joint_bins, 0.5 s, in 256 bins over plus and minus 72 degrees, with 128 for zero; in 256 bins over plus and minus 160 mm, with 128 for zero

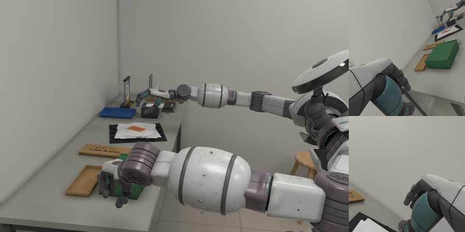R joints 102 68 -61 75 118 -17 -38, 962 -565 164, 67 18 -72, 70 18 69, 41, tips 21 27 153, 29 89 154, 6 88 154. L joints 152 70 -114 85 -49 48 138, 828 452 203, 20 -19 -96, -71 65 -28, 30, tips 21 -33 153, 30 -83 155, 6 -83 154. Torso joints 282. Base. Camera 555 1343 764, 11 -94 -32, -99 -13 3

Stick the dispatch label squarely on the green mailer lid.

127 128 130 127 130 127 126 87 128 128 128 128 128 128 128 128 128 128 128 128 128 127 128 129 64 128 128 128 128 128 128 128 128 128 128 132 119 126
